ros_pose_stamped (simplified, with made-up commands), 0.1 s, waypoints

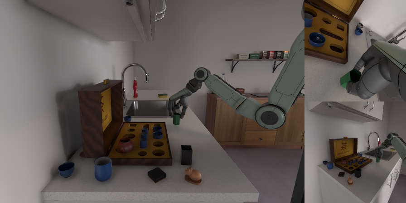R 512 -278 70, 0 0 -100, 93 -37 0, 17, tips 20 31 148, 21 81 150, 8 52 78, -14 50 69. Base. Camera 628 582 354, 3 -97 -23, -100 -3 0
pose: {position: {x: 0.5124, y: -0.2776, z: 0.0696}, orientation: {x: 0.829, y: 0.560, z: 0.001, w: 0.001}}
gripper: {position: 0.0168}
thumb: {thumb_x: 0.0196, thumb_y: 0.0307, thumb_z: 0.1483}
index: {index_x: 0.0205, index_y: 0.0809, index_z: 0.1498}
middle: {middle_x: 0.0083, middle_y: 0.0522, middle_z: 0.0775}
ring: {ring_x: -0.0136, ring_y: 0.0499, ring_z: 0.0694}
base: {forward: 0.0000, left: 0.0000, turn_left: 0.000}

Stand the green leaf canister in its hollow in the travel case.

pose: {position: {x: 0.5626, y: -0.2549, z: 0.1135}, orientation: {x: 0.830, y: 0.558, z: -0.002, w: 0.000}}
gripper: {position: 0.0031}
thumb: {thumb_x: 0.0206, thumb_y: 0.0448, thumb_z: 0.1452}
index: {index_x: 0.0222, index_y: 0.0674, index_z: 0.1464}
middle: {middle_x: 0.0083, middle_y: 0.0544, middle_z: 0.0761}
ring: {ring_x: -0.0136, ring_y: 0.0521, ring_z: 0.0677}
base: {forward: -0.0004, left: 0.0000, turn_left: 0.000}
